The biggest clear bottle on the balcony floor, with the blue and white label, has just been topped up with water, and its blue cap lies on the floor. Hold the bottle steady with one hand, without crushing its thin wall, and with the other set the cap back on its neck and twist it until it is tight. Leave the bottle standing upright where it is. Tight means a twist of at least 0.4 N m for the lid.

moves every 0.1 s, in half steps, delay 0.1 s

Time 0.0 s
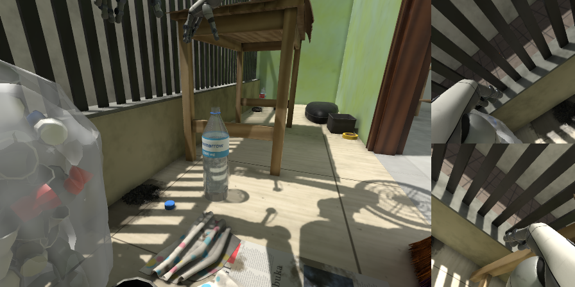C519 R486476452500600499407500537096t515488623i521606624m504606625r487607622l472604602e567415416 L457473382501600500593499463096t515512623i521394624m504394625r487393622l472396602e480440305

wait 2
Li501500500r500511501l500502501
Li502500500m501500500r500542494l502524507
Lm502500500r502564467l506554496
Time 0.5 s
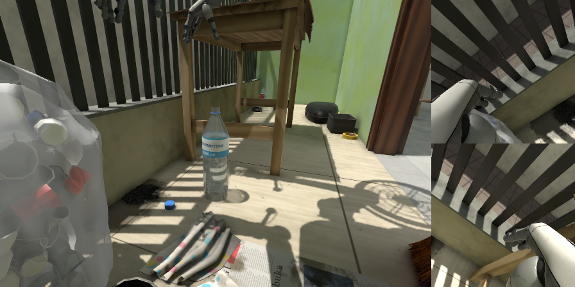C519 R486476452500600499407500537096t515488623i521606624m504606625r487607622l472604602e567415416 L457473382501600500593499463096t515512623i521394624m504394625r487395622l472396602e480440305

Li502500500r503553448l507562468
Lr502525453l504539454
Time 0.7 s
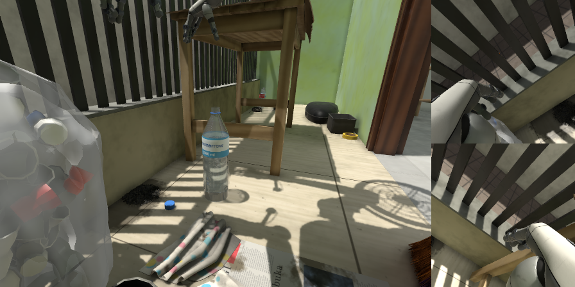C519 R486476452500600499407500537096t515488623i521606624m504606625r487607622l472604602e567415416 L457473382501600500593499463096t515512623i523395624m505394625r488435615l474421609e480440305

Ll502513462
Ll500499484
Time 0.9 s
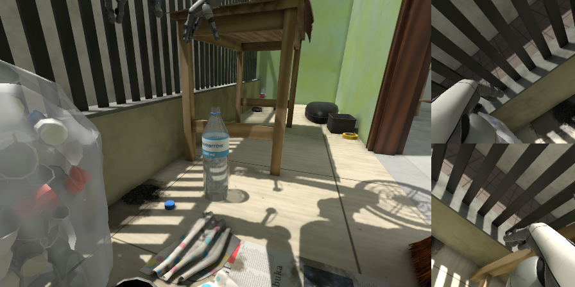C519 R486476452500600499407500537096t515488623i521606624m504606625r487607622l472604602e567415416 L457473382501600500593499463096t515512623i524395624m506394625r490461575l478462578e480440305

Lt500499500i500501500m500501500r500500497l501500495
R495506491496502505500 L497504499500502500500t500488501i500515501m500512500l501500497
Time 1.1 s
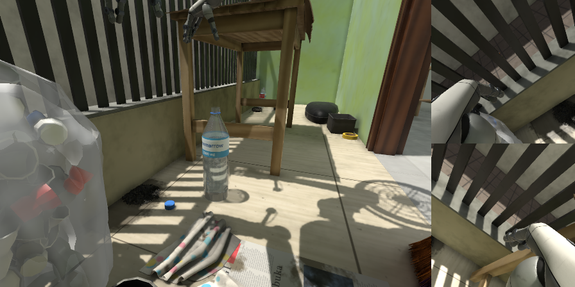C519 R486476452500600499407500537096t515488623i521606624m504606625r487607622l472604602e567415416 L457473382501600500593499463096t515512623i524395624m506394625r490460568l478461563e480440305

R489514477488506511500 L492512498500506500500
R483522459480512521500 L486522496500510500500t500486501i500513500m500512500l500500499
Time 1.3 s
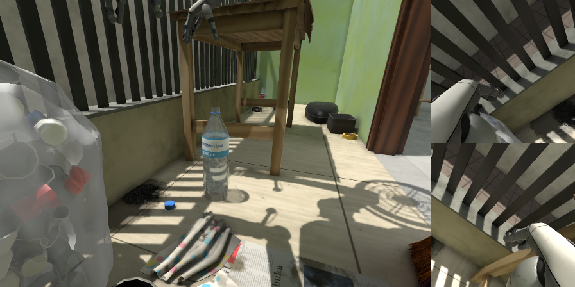C519 R485477451498600498407499537096t515488623i521606624m504606625r487607622l472604602e567415415 L457474382501600500593499463096t515509624i524399625m506397625r490460567l479461561e480440305

R478530446470516529500 L484532496500514500500t500488500i500504500m500512500
R484534440468516532500 L484540496500518500500t500494500i500505500m500510500
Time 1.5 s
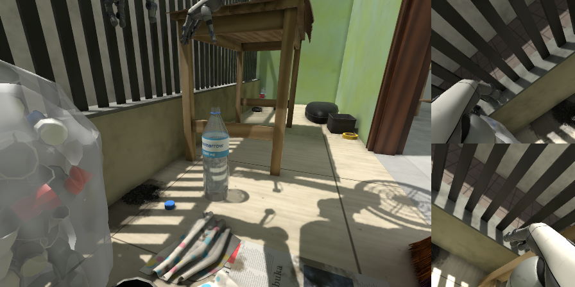C519 R483479447491599491409495541096t515488623i521606624m504606625r487607622l472604602e567416413 L456476382501600500591500459077t515500624i524410625m506406625r490460566l479461560e478440303

R493528448470516531500 L486542499500520500500t500494500i500505500m500505500
R501526453470516529500e509492488 L488544503500520500500t500495500i500503500m500501500
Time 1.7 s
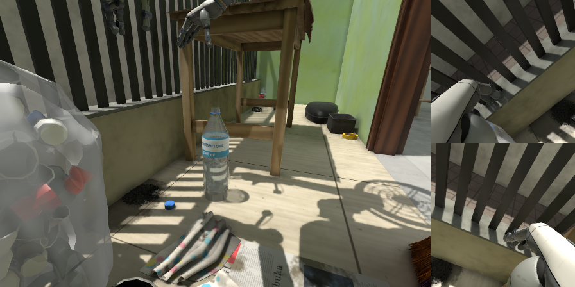C519 R481482440478595479413490548096t515488623i521606624m504606625r487607622l472604602e568416410 L454480381501600500588499453066t515493624i524411625m506413625r490460566l478461560e476439301

R507524461471516526500e498510457 L492546507500520500500t500498500i500502500m500501500
R514520464473516525500e486526425 L499546510500520500500t500492500i500504500m500505499r500499499l501500499
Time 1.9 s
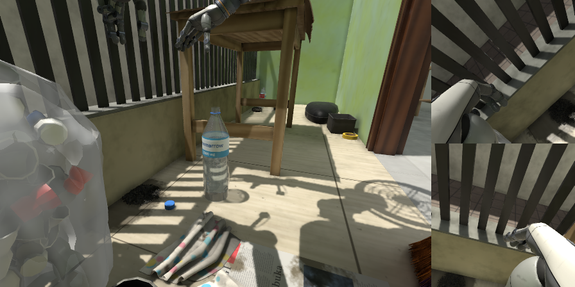C519 R480485434466589470417487554096t515488623i521606624m504606625r487607622l472604602e569415409 L453485382501600500584499446062t515491624i524415625m506414625r490460566l478461560e474439299

R516516463474516527500 L503548512500522500500t500501500i500501500m500501500r500499500l501500500
R527516459468518532500 L509552520500524500500
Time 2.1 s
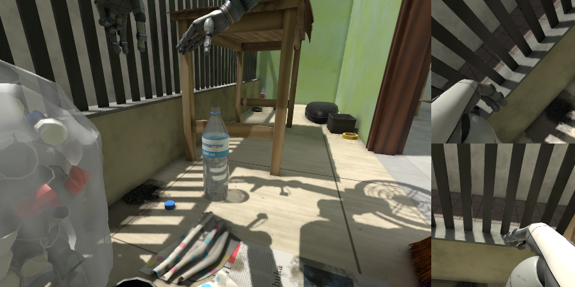C519 R481487430456583464422485561096t515488623i521606624m504606625r487607622l472604602e568418401 L452490383501600500580499440059t515489624i524416625m506416625r490460566l479461560e472438299

R539516459464520537500 L516558528500524500500
R554512462463522540500 L521558532501526502500
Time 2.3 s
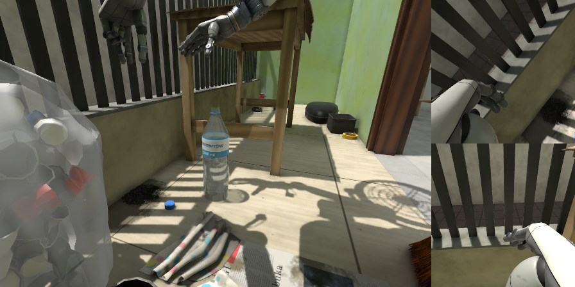C519 R483488427448575460427484566096t515488623i521606624m504606625r487607622l472604602e565421391 L453495384500600499576499435056t515488624i524417625m506417625r490460566l479461559e471438300

R565508465461522541500 L526556533502524499500e493502532
R578504471460520539500 L529550534502522499500e496502537
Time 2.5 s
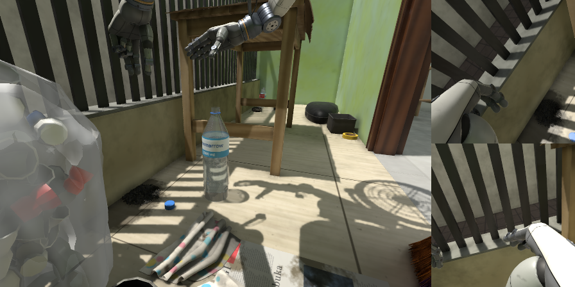C519 R487489422434561455435484574096t515488623i521606624m504606625r487607622l472604602e561423384 L455501388500600499569499428060t515490624i524416625m506416625r490460566l479461560e470439303

R588500477460520539500 L528544532500518500500e503504537
R594494483464520537500 L525534527500514500500e506502534
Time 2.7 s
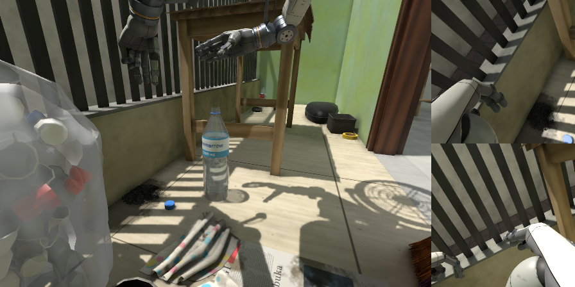C519 R497489418420539454446487583096t515488623i521606624m504606625r487607622l472604602e559424383 L459509392500600500561500420060t515491624i524416625m506416625r490460566l479461560e470439307

R594492487466518533500 L520526523500510500500
R579492493471512526500 L516518516500508500500
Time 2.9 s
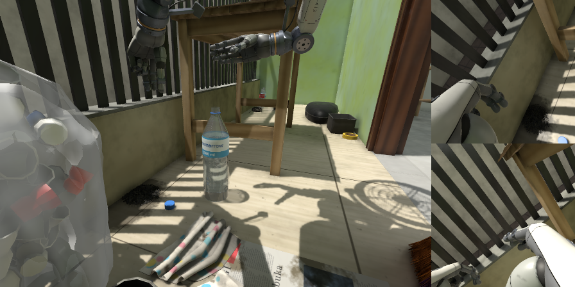C519 R507488416412521457455492589096t515488623i521606624m504606625r487607622l472604602e557426385 L462513396500600499556499417060t515491624i524416625m506416625r490460566l479461560e470439311

R561492497479508519500 L511514512500506500500
R534494499488504511500 L507508508
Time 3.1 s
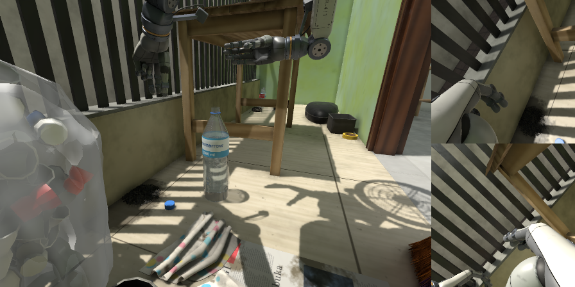C519 R516486416408507461461497592096t515488623i521606624m504606625r487607622l472604602e556428390 L464515398500600499553499415060t515491624i524416625m506416625r490460566l479461560e471439314

hold
hold
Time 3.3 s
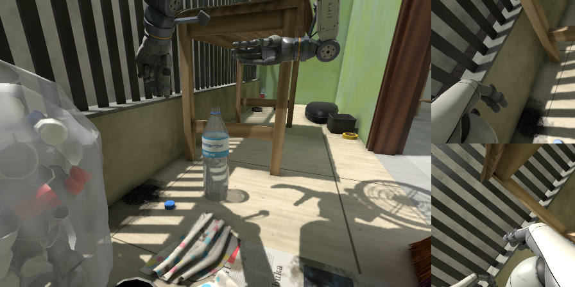C519 R520486416407501463463499593096t515488623i521606624m504606625r487607622l472604602e554430394 L464516398500600499552499415060t515491624i524416625m506416625r490460566l479461560e471439315

hold
hold
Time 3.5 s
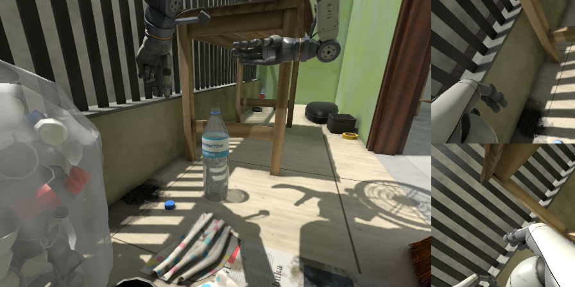C519 R521485416407500463463500593096t515488623i521606624m504606625r487607622l472604602e554430394 L464516399500600499552500415060t515491624i524416625m506416625r490460566l479461560e471439315

R500502500 L500502500
R500506500e500506500 L500506500e499506498
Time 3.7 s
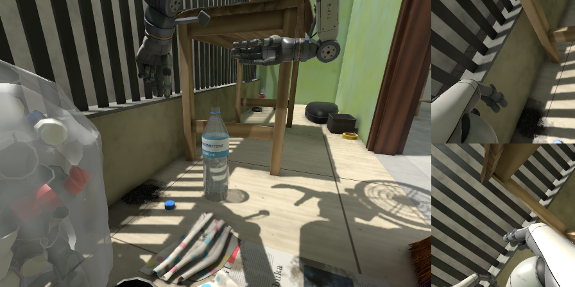C519 R521485416407500462462500593096t515488623i521606624m504606625r487607622l472604602e554430394 L464516399500600499552500415060t515491624i524416625m506416625r490460566l479461560e471439315

R500514500e501514497 L500512500e498514497
R500522500e501522497 L500520500e498524497
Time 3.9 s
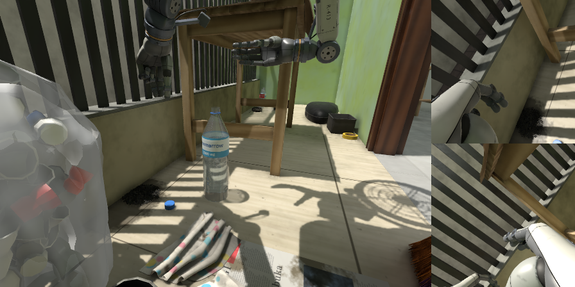C519 R521486416407500462462500593096t515488623i521606624m504606625r487607622l472604602e554430395 L464517399500600500552500415060t515491624i524416625m506416625r490460566l479461560e471440315

R500528500e501530497 L500530500e499530498
R500536500e500538500 L500538500e499536498
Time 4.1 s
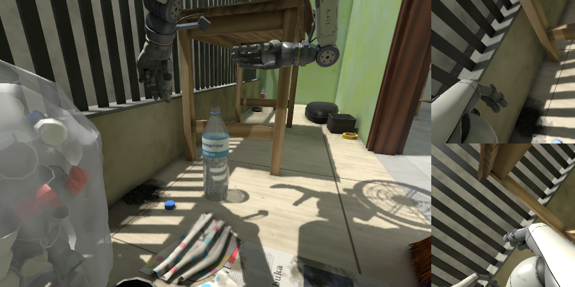C519 R521489416407500462462500593096t515488623i521606624m504606625r487607622l472604602e554433394 L464519399500600500552500415060t515491624i524416625m506416625r490460566l479461560e471442315

R502546499e494546510 L500544500e500540500
R500552500e485552525 L500550500e502542503
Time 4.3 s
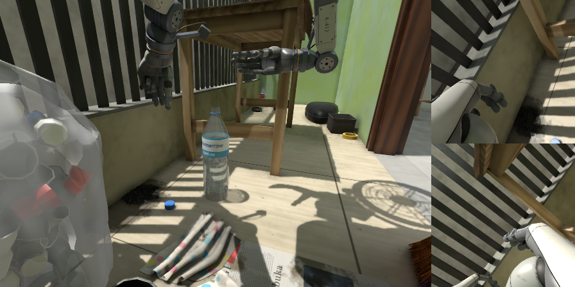C519 R521494416407500462462500593096t515488623i521606624m504606625r487607622l472604602e554437394 L464524398500600499552499415060t515491624i524416625m506416625r490460566l479461560e471446315

R500550500e482552529 L500550500e502542503
R500544500e491546512 L500544500e503542501
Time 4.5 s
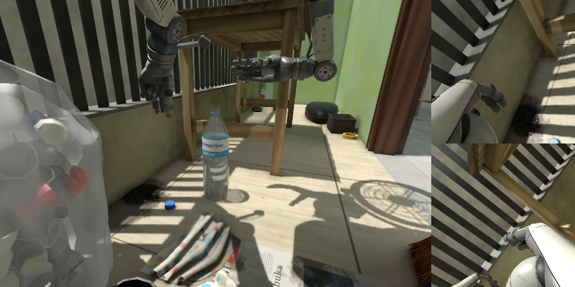C519 R521500416407500462462500593096t515488623i521606624m504606625r487607622l472604602e552443397 L464530399500600499552499415060t515491624i524416625m506416625r490460566l479461560e471451316

R500540500e500540500 L500538500e502540499
R500540500e500540500 L500540500e499540498
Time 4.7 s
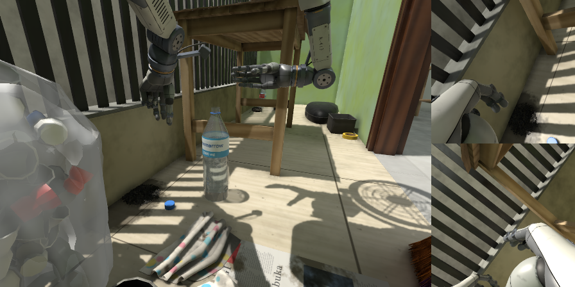C519 R521504416407500462462500593096t515488623i521606624m504606625r487607622l472604602e551448399 L464535399500600500552500415060t515491624i524416625m506416625r490460566l479461560e472455316

R501538502e504538495 L500538500e499540498
R500540500e502540499 L498540501e499540498
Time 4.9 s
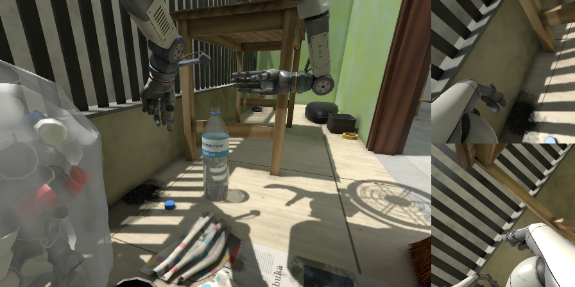C519 R521509416407500462462500593096t515488623i521606624m504606625r487607622l472604602e551452399 L465539399500600499552500415060t515491624i524416625m506416625r490460566l479461560e472460316

R502542499e497542506 L500542500e500540500
R500542500e498542501 L500542500e499542498
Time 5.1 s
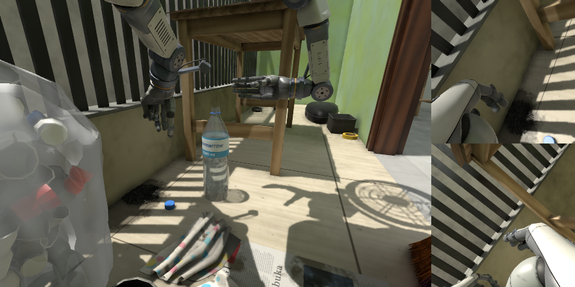C519 R521513415407500462462500593096t515488623i521606624m504606625r487607622l472604602e551456398 L464544399500600499552499415060t515491624i524416625m506416625r490460566l479461560e472464316

R500538500e506538490 L500538500e498540497
R500540500e501540497 L499540498e499542498
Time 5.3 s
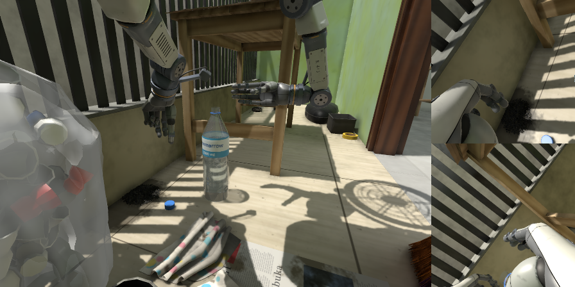C519 R521518416407500462462500593096t515488623i521606624m504606625r487607622l472604602e551461399 L464548399500600500552500415060t515491624i524416625m506416625r490460566l479461560e472469316

R500540500e501540502 L500540500e501540497
R500538500e503538498 L500538500e501540497
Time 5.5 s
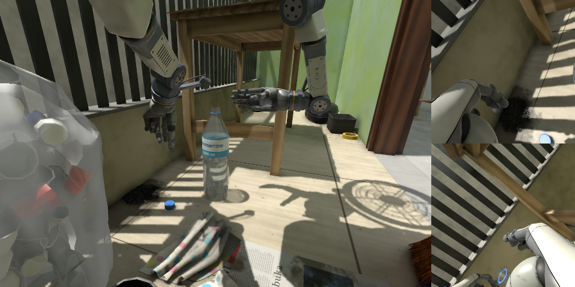C519 R521521416407500462462500593096t515488623i521606624m504606625r487607622l472604602e551466398 L464551399500600500552500415060t515491624i524416625m506416625r490460566l479461560e471473316

R500542500e498542504 L500540500e500540500
R500540500e500540500 L500540500e499540498
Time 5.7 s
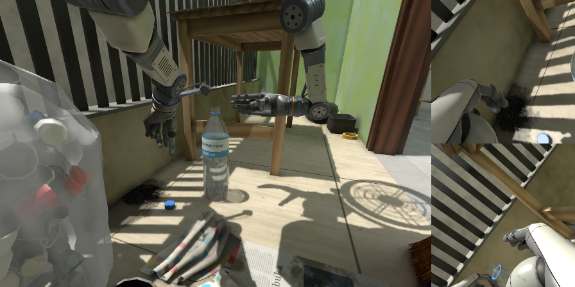C519 R521527415407500462462500593096t515488623i521606624m504606625r487607622l472604602e551470398 L464557399500600500552500415060t515491624i524416625m506416625r490460566l479461560e472478316

R500540500e499542503 L500542500e500540500
R500540500e501538497 L500538500e499540498
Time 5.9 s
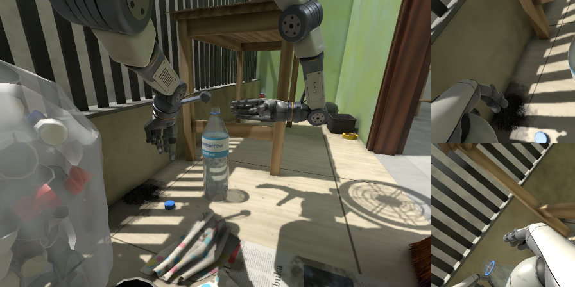C519 R521531415407500462462500593096t515488623i521606624m504606625r487607622l472604602e551474398 L464561399500600500552500415060t515491624i524416625m506416625r490460566l479461560e472482316

R498540501e501540497 L500538500e499540498
R500540500e500540500 L500540500e500540500
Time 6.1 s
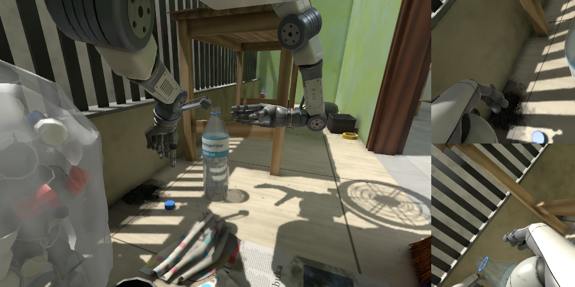C519 R521535416407500462462500593096t515488623i521606624m504606625r487607622l472604602e551479398 L464566399500600500552500415060t515491624i524416625m506416625r490460566l479461560e472486316

R500540500e499540503 L500540500e500540500
R500540500e502540496 L500540500e499540498
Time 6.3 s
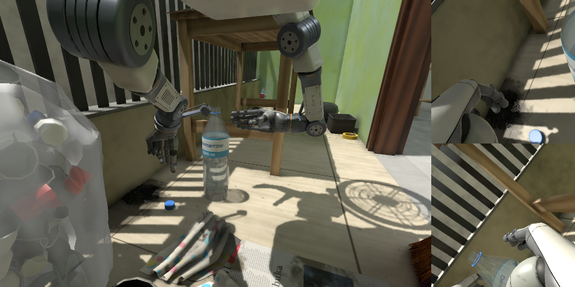C519 R521540416407500462462500593096t515488623i521606624m504606625r487607622l472604602e551483398 L464570399500600499552500415060t515491624i524416625m506416625r490460566l479461560e471491316

R500540500e504540495 L500540500e499542498
R502542499e500542500 L500542500e502542499
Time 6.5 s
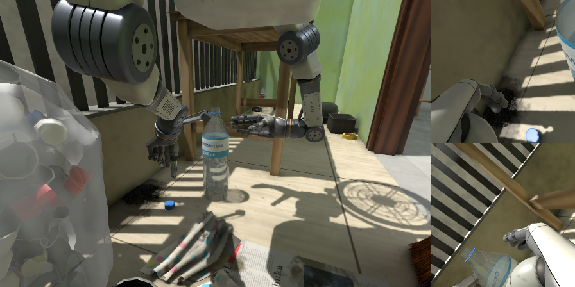C519 R521544416407500462462500593096t515488623i521606624m504606625r487607622l472604602e551488398 L464575398500600500552500415060t515491624i524416625m506416625r490460566l479461560e471495316

R502540499e500540500 L500540500e502540499
R500538500e502540499 L500540500e499540498
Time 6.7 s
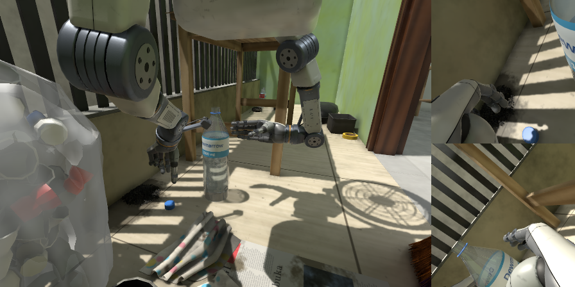C519 R521549416407500462462500593096t515488623i521606624m504606625r487607622l472604602e551492398 L464579398500600499552499415060t515491624i524416625m506416625r490460566l479461560e472500316

R500538500e504538495 L500538500e499540498
R500534500e512534481 L500534500e497540495
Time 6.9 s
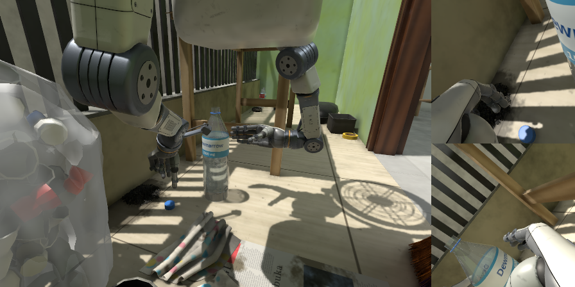C519 R521553416407500462462500593096t515488623i521606624m504606625r487607622l472604602e551497398 L464584399500600500552500415060t515491624i524416625m506416625r490460566l479461560e472504316

R500526500e519524473 L500524500e496536493
R500518500e512518484 L500518500e497526495
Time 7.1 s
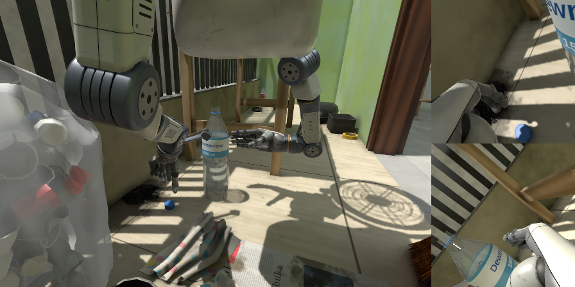C519 R521557415407500462462500593096t515488623i521606624m504606625r487607622l472604602e552500396 L464587398500600500552500415060t515491624i524416625m506416625r490460566l479461560e471509315

R500508500e502508496 Le500510500
L500504500
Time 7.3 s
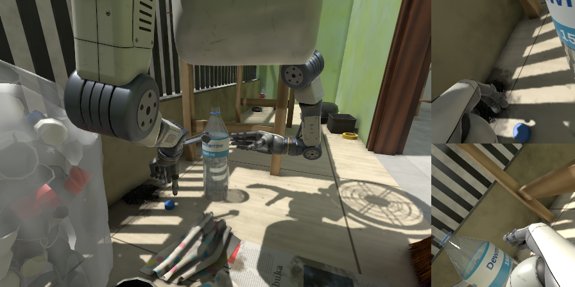C519 R521558416407500462462500593096t515488623i521606624m504606625r487607622l472604602e554502394 L464588398500600500552500415060t515491624i524416625m506416625r490460566l479461560e471512315

hold
hold
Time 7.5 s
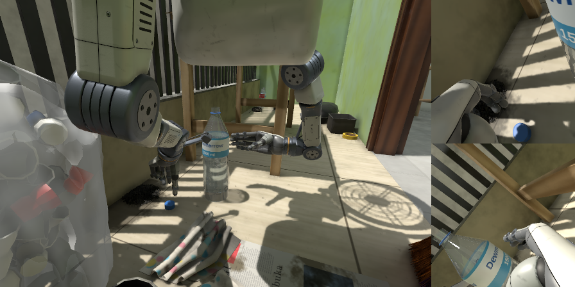C519 R521558415407500462462500593096t515488623i521606624m504606625r487607622l472604602e554503394 L464589398500600499552500415060t515491624i524416625m506416625r490460566l479461560e471512315

hold
Le491498501
L498500501e477496504
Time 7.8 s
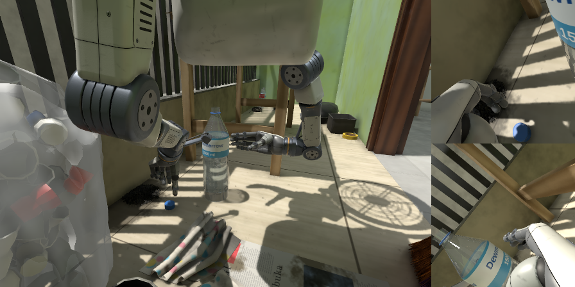C519 R521558415407500462462500593096t515488623i521606624m504606625r487607622l472604602e554503394 L464589398500600499552500415060t515491624i524416625m506416625r490460566l479461560e471512315

L498500501e467492507
Le466490508
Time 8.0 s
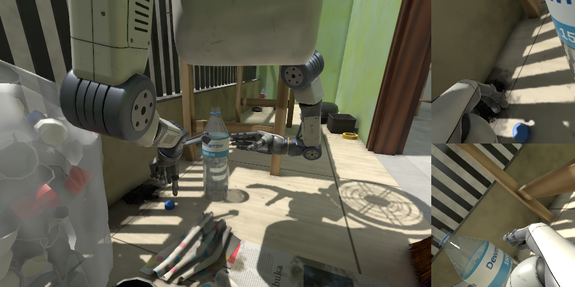C519 R521558416407500462462500593096t515488623i521606624m504606625r487607622l472604602e554503394 L464589399500600500552500415060t515491624i524416625m506416625r490460566l479461560e469512315

L497504499t500495500i500505500m500505500e469490511
L492522498500500500500e485494513
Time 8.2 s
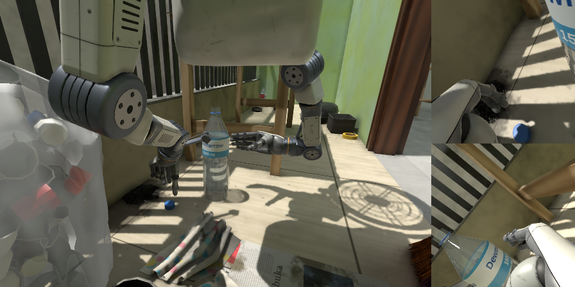C519 R521558416407500462462500593096t515488623i521606624m504606625r487607622l472604602e554503394 L465588399500600500552500415060t515491624i524416625m506416625r490460566l479461560e465511316

L490540499t500495500i500505500m500505500e505498520
L493554500t500496500i500505500m500505500e520502530
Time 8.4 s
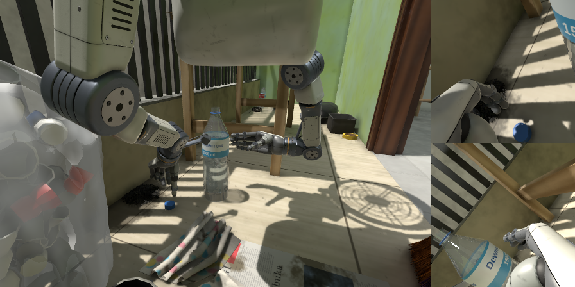C519 R521558416407500462462500593096t515488623i521606624m504606625r487607622l472604602e554503394 L464591398500600500552500415053t515488624i524420625m506419625r490460566l479461560e463510318

L497560499t500496500i500505500m500505500
L500548500t500496500i500505500m500505500
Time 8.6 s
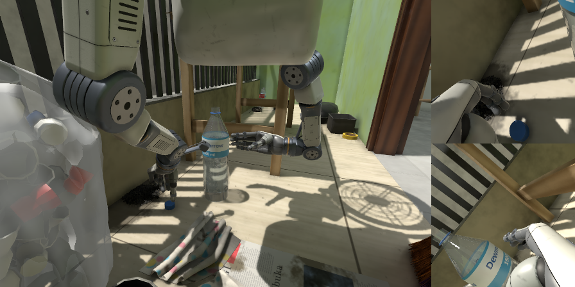C519 R521558416407500462462500593096t515488623i521606624m504606625r487607622l472604602e554503394 L463597399500600500552500415049t515485624i524422625m506421625r490460566l479461560e465510321

L500532500t500496500i500505500m501505500
L500516500t500496500i500505500m501505500
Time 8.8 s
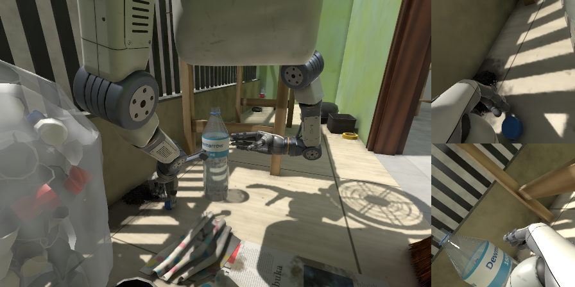C519 R521558416407500462462500593096t515488623i521606624m504606625r487607622l472604602e554503394 L463602399500600500552500415043t515483624i524425625m506425625r490460566l479461560e468510325

Lt500496500i500505500m500505500
L500500500t500496500i500505500m500505500
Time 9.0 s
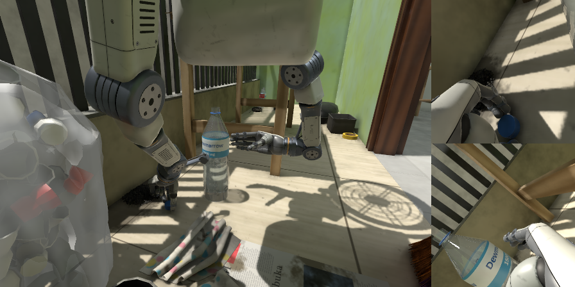C519 R521558416407500462462500593096t515488623i521606624m504606625r487607622l472604602e554503394 L463604398500600500552500415038t515481624i524428625m507428625r490460566l479461560e470510327

Lt500496500i500505500m500505500
Lt500496500i500505500m500505500
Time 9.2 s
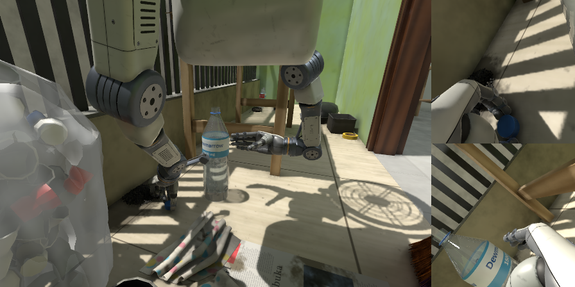C519 R521558415407500462462500593096t515488623i521606624m504606625r487607622l472604602e554503394 L463604399500600500552500415033t515479624i524431625m506431625r490460566l479461560e470510327

Lt500495500i500505500m500505500
Lt500497499i500502499m500502499
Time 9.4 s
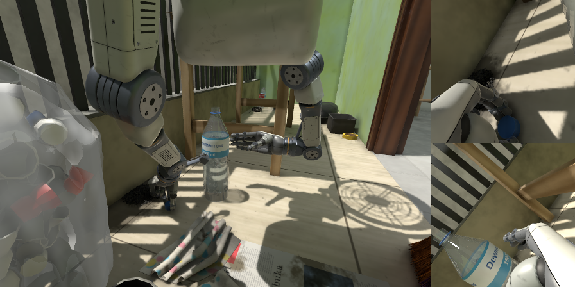C519 R521558415407500462462500593096t515488623i521606624m504606625r487607622l472604602e554503394 L463604399500600500552500415029t515477625i524433626m507433625r490460566l479461560e470510327

Lt500490498i499504499m500504498r500500498l500500498
Lt501483496i499506498m499506497r500500497l500500497
